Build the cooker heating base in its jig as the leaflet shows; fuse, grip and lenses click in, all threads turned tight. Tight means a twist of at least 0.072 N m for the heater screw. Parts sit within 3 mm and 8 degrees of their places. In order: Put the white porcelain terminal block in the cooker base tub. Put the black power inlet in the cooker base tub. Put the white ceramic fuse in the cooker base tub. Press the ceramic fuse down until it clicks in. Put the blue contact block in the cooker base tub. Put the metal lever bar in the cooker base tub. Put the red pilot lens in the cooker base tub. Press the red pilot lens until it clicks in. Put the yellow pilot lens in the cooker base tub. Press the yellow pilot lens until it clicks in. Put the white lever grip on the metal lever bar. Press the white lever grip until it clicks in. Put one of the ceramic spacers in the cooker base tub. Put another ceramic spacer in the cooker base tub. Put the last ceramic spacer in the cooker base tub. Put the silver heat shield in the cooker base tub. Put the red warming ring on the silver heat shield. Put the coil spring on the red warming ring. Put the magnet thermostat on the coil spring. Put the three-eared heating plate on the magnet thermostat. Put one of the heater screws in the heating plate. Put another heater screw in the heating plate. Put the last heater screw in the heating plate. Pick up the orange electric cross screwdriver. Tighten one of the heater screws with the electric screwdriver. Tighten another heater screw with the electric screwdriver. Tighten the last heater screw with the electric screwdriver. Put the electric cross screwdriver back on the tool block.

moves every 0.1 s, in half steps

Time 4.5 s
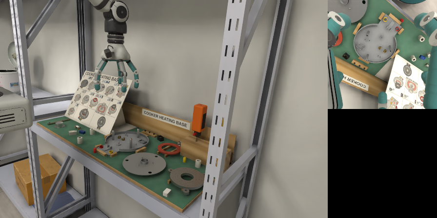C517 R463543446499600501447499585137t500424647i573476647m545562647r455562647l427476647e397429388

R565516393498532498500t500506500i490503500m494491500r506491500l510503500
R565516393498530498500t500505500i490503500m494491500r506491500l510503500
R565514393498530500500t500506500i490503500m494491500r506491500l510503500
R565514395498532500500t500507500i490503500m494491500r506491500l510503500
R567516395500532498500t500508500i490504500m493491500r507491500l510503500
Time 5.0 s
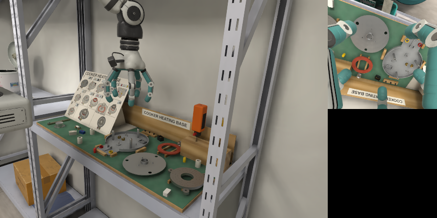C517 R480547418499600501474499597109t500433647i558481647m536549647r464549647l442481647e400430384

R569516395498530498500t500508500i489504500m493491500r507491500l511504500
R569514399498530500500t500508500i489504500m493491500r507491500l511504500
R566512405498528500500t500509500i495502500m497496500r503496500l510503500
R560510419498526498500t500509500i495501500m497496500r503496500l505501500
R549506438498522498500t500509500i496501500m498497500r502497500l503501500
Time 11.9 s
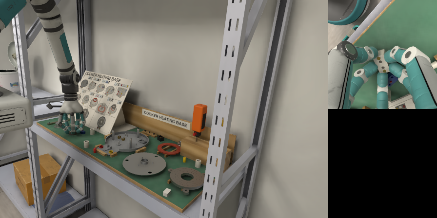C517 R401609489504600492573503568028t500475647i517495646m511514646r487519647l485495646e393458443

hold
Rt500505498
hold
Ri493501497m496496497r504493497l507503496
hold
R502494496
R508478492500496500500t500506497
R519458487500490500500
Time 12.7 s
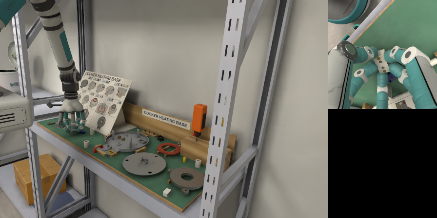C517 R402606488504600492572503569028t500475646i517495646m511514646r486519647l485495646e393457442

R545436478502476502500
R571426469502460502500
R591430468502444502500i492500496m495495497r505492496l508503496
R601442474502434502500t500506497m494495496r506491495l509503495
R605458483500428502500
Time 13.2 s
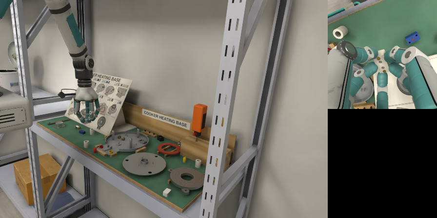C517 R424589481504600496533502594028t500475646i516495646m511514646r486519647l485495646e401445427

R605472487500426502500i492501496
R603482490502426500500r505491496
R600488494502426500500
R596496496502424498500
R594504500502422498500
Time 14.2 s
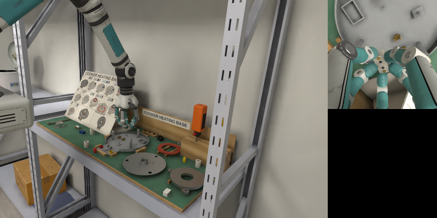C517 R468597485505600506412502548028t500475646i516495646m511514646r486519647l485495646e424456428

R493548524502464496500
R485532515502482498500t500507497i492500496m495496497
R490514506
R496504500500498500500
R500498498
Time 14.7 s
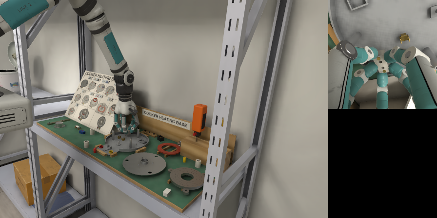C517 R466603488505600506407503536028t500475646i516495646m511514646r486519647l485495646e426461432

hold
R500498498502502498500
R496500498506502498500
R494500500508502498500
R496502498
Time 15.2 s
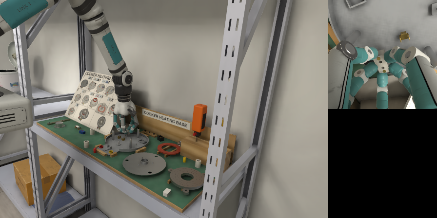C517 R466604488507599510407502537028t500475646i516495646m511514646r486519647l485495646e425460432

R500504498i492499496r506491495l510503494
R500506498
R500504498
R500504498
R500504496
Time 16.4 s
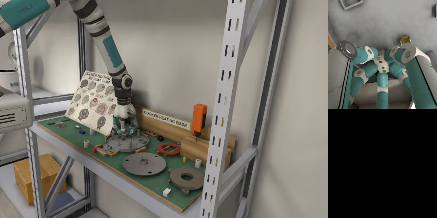C517 R466607488507599510407502537028t500475646i516494646m511514646r486519647l485495646e426462433

Rt500506497i493499497m496497498r505492496l509503495
Rt500503499i497500499m498499499r502496498l504501498
Rt500499500i501500500m500500499r499500500l499500500
Rm500501500
Rt500499500m500501500r500501500
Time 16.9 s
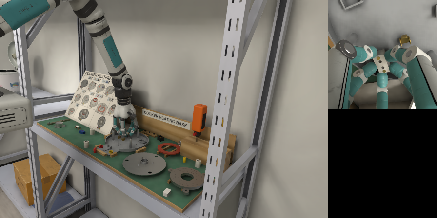C517 R466607488507599510407502537030t500474646i518494646m512515646r486519647l484495646e426462433

Ri501499500m500501500r500501500l499500500
Rt500498500i502499500m501502500r499502500l498499500
Rt500496500i504498500m502504500r497504500l496499500
Ri503499500m502503500r497504500
Rt500499500r497505500l498499500
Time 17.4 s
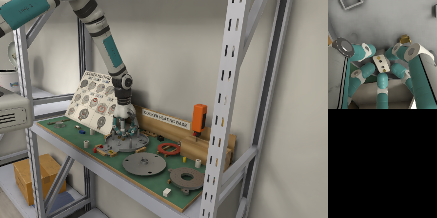C517 R466607488507599510407502537037t500470646i521493646m514518646r484522646l480494646e426462433

Rt500502500r497504501
R500496498r497504501
R500492498t500503500
R502482496
R504472494t500501500r499501501
R510464490t500499500i504499500m502503500r501498500l496499500
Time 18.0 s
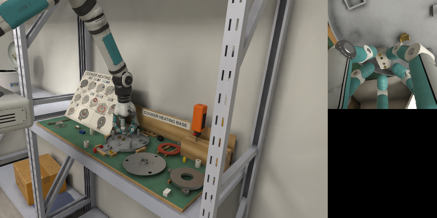C517 R466604488507599510407502537038t500473646i522493646m514519646r482525647l480493646e425460432

R519460483i505499500m502504501l493498500
R517470485
R508486490
Rm501501500
hold
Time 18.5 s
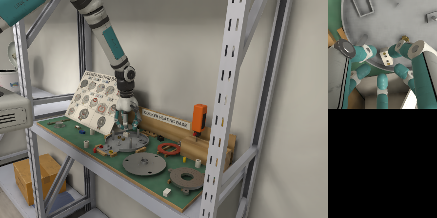C517 R469598486507599510407502537040t500472646i526492646m516522647r483523647l473491646e425457428

Rt500499500i501500500m501501500l499500500
R504492498502514510500t500495500i504498500m503504500r498503500l496499500
R514482497503534526500t500492500i508497500m505506500r496506500l493498500
R528472491500550538500t500490500i510497500m506508500r494508500l490497500
R543466484498558548500t500490500i511497500m507509500r494509500l489496500
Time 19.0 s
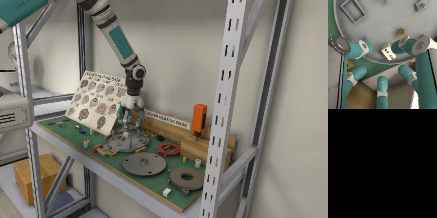C517 R472594485489599511422484561057t500463646i535489646m521529647r479529647l466489646e429458426

R551464476494558550500t500489500i511497500m507510500r493509500l489496500
R559464471490556546500t500489500i511496500m507510500r493510500l489496500
R555474468488544538500t500489500i511496500m507510500r493510500l489496500
R547484468491530528500t500489500i511496500m507509500r493510500l489496500
R531492477495516516500t500489500i511496500m507509500r493509500l488497500
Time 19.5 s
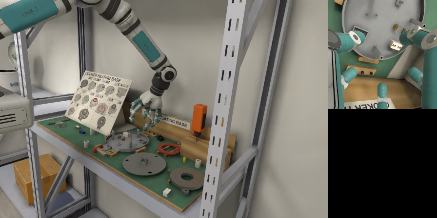C517 R486587478461591515462469587092t500445647i551483647m532544647r468544647l449483646e444467421

R513496489498506506500t500489500i512496500m507509500r493509500l488497500
Rt500489500i512496500m507510500r493509500l489497500
Rt500489500i511496500m507510500r493510500l489496500
Rt500489500i511497500m507510500r493510500l489496500
Rt500489500i511497500m507509500r493510500l489496500
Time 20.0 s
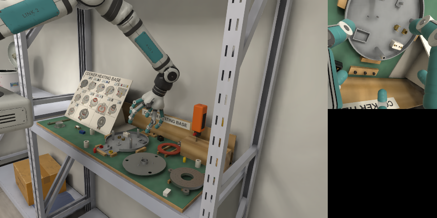C517 R486587477460590515463469588128t500428647i568478647m542558647r458558647l432478647e445469420

Rt500489500i511497500m506509500r493509500l489496500
R498500500t500488500i511496500m506509500r494509500l489496500
Rt500490500i511496499m506509499r494509499l489497499
Rt500492500i508497500m505508500r495507500l491497500
R498498498r497504500
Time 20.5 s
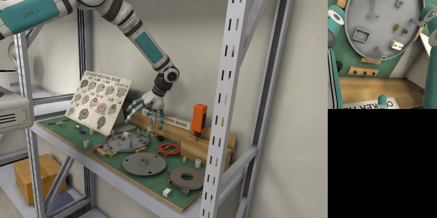C517 R486587477460590514463469588158t500411647i585472646m552572647r448572647l415472646e445469420

hold
hold
R503508518m500499500
R506522534
R505536530
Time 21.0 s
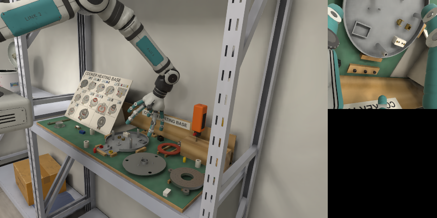C517 R487591482460590514463470588158t500410647i585472647m552572647r447573647l414472647e446473423

R503540514
R500534502
R498524498
R500518498
R500512498
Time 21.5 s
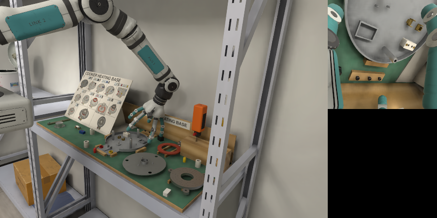C517 R487599483460590514463469588158t500410647i585472647m553572647r447573647l414472647e449479425

R500508498
R498502496
R496500492l501500500
R497500486
R495500480
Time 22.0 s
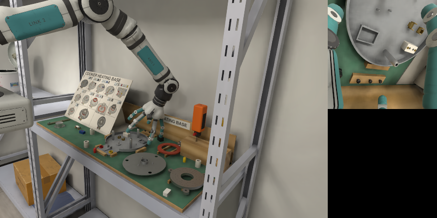C517 R487599481460590515463469588158t500410647i585472647m553572647r447573647l415473647e449479425

R493498476
R495498478
R495498482
R495498486
R496498490
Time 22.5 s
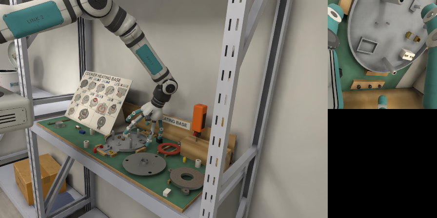C517 R486599477460590515463469588158t500410647i585472647m553572647r447573647l415472647e448476423

R498498494l500499500
R498496496l500499499
R498486498
R500474498
R500462498l499500500
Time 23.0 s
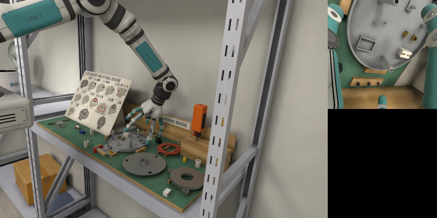C517 R486596476460590515463469588158t500410647i585472647m553572647r447573647l415472646e448474422

R498460498
R498472498
hold
hold
hold
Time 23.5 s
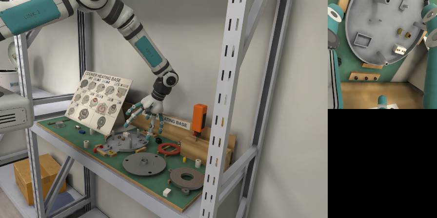C517 R486591476460590514463470588158t500410647i585472647m553572647r447573647l414472646e446471421

R491474484498502494500t500503500i497501500m498498500r502497500l504502501
R482452463497504486500t500507500i494502500m496495500r504495500l507503501
R471458431495508476500t500509499i491503499m495493499r505493499l510504500
R466482410491510468500t500510499i491503499m494492499r506492499l510503499
R495510432488512459500t500509500i490503500m494492500r506492500l509503500
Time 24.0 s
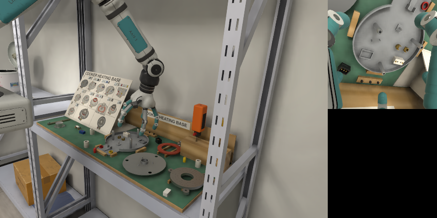C517 R480585461480597512464482592140t500422646i574476647m546563647r454563647l426476647e436454413

R535534476486514455500t500507500i490503500m494491500r506491500l509503500
R563548527490512464500t500505500i490504500m494491500r506491500l510503500
R573546563495508476500t500505500i489504500m493491500r506491500l510503500
R571542575499504486500t500507500i489504500m493491500r507491500l510503500
R561538573498502492500t500508500i489503500m493491500r507491500l511503500
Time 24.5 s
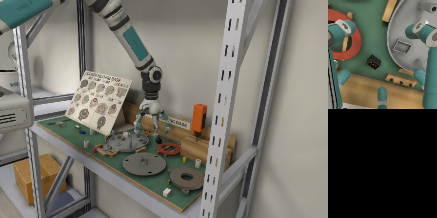C517 R498596472505600506469496595111t500432647i558481647m536550647r464550647l441481647e438461421

R547530560500502494500t500508500i489503500m493490500r507491500l511504500
R536522546t500508500i489503500m493490500r507491500l511504500
R521512523t500509500i489504500m493490500r507490500l511504500
R508504506500500498500t500509500i489504500m493491500r507490500l511503500
Rt500509500i489504500m493491500r505490500l511503500
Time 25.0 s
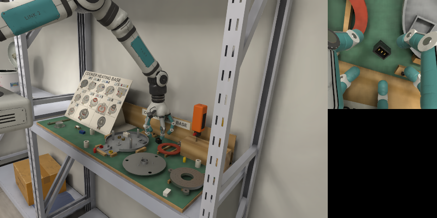C517 R505601480507600505469497595078t500446647i542486647m526536647r475536647l457486647e442471426

R500500500t500510500i489504500m493491500r506491500l511504500
Rt500510500i489504500m493490500r507491500l511504500
Rt500505500i495501500m497496500r503496500l505502500
Rt500520500i491503500m495492500r505493500l510503500
hold
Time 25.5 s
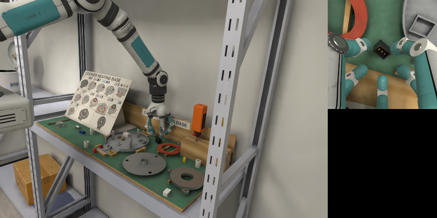C517 R505601480507600505470497595048t500465647i529491647m518525647r482525647l470490647e442471427

Rm497495500
hold
Rt500501500
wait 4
R500510496500512500500
R500522494500524500500
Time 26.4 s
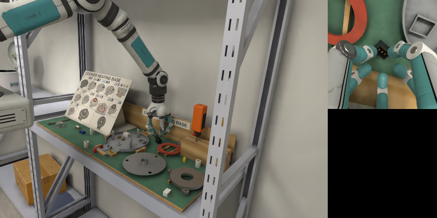C517 R505602480507600505473497596037t500474647i525492647m516521647r484522647l475492647e442472427

R500528494500518500500
R500526496
R500522498
R500516498
hold
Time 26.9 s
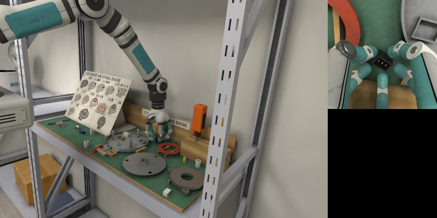C517 R505609480508600504481497598037t500474647i525492647m516521647r484522647l475492647e444476428

hold
R498498498
hold
Rt500502500i498500500m499498500r501498500l503501500
Rt500505500i495501500m497495500r503495500l506502500
Rt500505500i495502500m497495500
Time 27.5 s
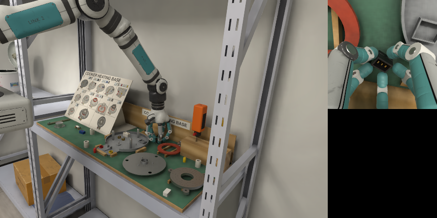C517 R505609480508600504481497598031t500477647i522493647m514519647r486519647l478493647e444476428

Rt500505500i495502500m496495500r504495500l506502500
Ri494502500r504495500l506502500
Rt500500499i494502499m499499499r504495499l502500499
Rt500500499i494502499r501499499
Rt500503499i498500499m497497498r502497498l504501498
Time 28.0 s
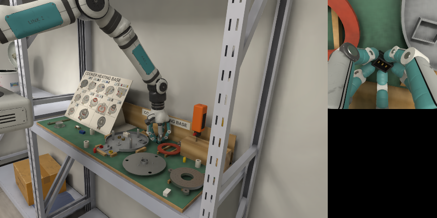C517 R505609480508600504481497598027t500477647i516495647m513517647r488516647l481494647e444476428

Rt500507498i495502497m494493497r505494497l509503497
Ri494502496m494492496r506493496l510503496
Rt500506497i493502496
Rt500506497
Rm494492496
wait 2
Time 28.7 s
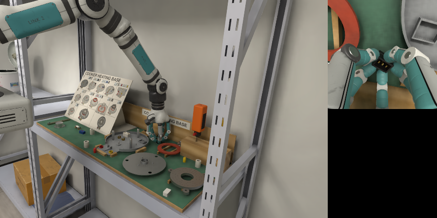C517 R505609480508600504481497598024t500479647i516495646m512517648r489515647l483495647e444476428

R496480498500498500500
R490464494500492500500
R465460484500478500500
R437466477500464500500
R429480475500460500500
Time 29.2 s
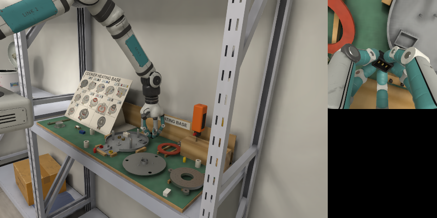C517 R496601477507600506462497592024t500479647i516495646m512517648r489515647l483495647e439467426

R437498475500464500500
R455512482500472502500
R472516491500480502500
R486512495
hold
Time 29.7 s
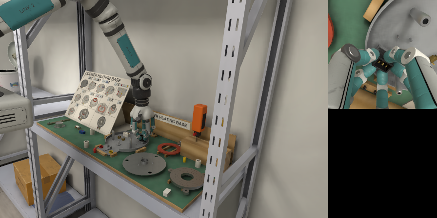C517 R487604474505600507445497584024t500479647i516495646m512517648r489515647l483495647e436463425

R500498496
hold
hold
hold
R500498498496500500500
